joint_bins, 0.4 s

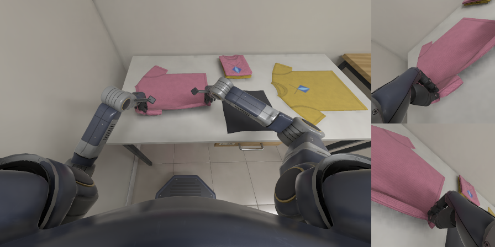R joints 37 59 -85 90 30 -71 54, 565 -123 853, 0 0 -100, 100 2 0, 0, tips 14 42 124, 21 52 126, 5 50 125, -12 47 122, -28 49 109. L joints 59 39 -74 112 23 -85 30, 484 210 890, 0 0 -100, -100 -1 0, 0, tips 14 -38 125, 21 -49 125, 5 -49 126, -12 -47 122, -28 -49 109. Torso joints 563. Base. Head 0 60. Camera 100 0 1407, 50 0 -87, 0 -100 0

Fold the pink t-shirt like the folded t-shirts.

124 130 131 122 133 126 126 0 128 128 128 128 128 128 128 128 128 128 128 128 128 128 128 115 138 138 116 136 126 130 0 128 128 128 128 128 128 128 128 128 128 128 128 128 128 128 128 128 128 128 128 128
